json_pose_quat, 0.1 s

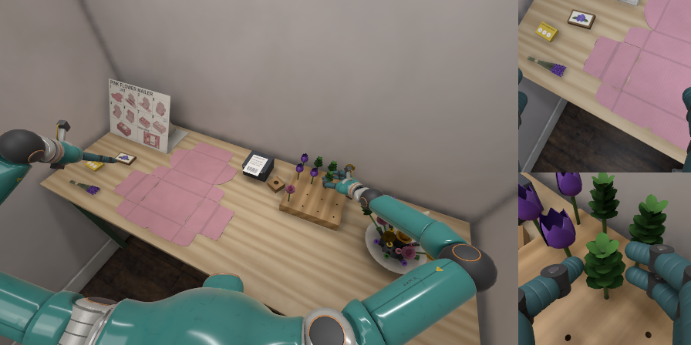R 641 -341 135, 78 38 -51, 44 -90 1, 34, tips 0 -26 145, 12 25 147, -12 25 147. L 457 465 386, 60 23 -77, 8 -97 -23, 126, tips 0 75 145, 12 -74 147, -12 -74 147. Base. Camera 6 -117 898, 64 7 -76, 9 -100 -2
{"right": {"position": [0.641, -0.341, 0.135], "rotation": [0.110, -0.845, -0.197, -0.485], "gripper": 0.034, "thumb": [0.000, -0.026, 0.145], "index": [0.012, 0.025, 0.147], "middle": [-0.012, 0.025, 0.147]}, "left": {"position": [0.457, 0.465, 0.386], "rotation": [0.123, -0.940, 0.001, -0.319], "gripper": 0.126, "thumb": [0.000, 0.075, 0.145], "index": [0.012, -0.074, 0.147], "middle": [-0.012, -0.074, 0.147]}, "base": [0.000, 0.000, 0.000]}

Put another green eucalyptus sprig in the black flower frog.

{"right": {"position": [0.641, -0.341, 0.136], "gripper": 0.026, "thumb": [0.000, -0.022, 0.145], "index": [0.012, 0.019, 0.147], "middle": [-0.012, 0.020, 0.147]}, "left": {"position": [0.456, 0.465, 0.386]}}
